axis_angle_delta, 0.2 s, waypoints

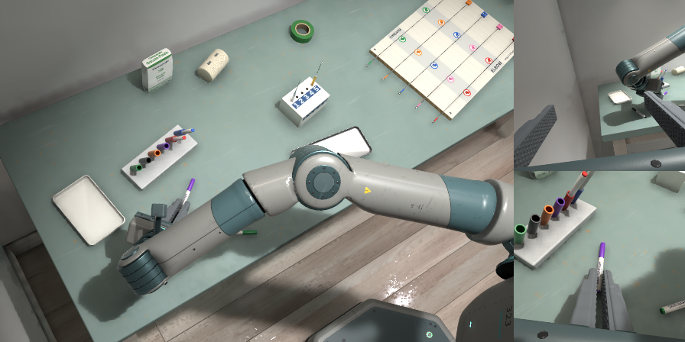R 731 -194 17, -7 -75 -66, -100 9 0, 8. L 616 278 227, 69 -72 -9, -72 -69 -4, 128. Camera 645 232 1133, -4 -45 -89, -97 -21 15

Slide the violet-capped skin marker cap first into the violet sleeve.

right position: 0.0 0.0 0.5; rotation: -0.10 0.15 0.98 0.3; gripper: 0.0
left position: 0.0 0.0 0.0; rotation: 0.71 -0.71 0.04 0.1
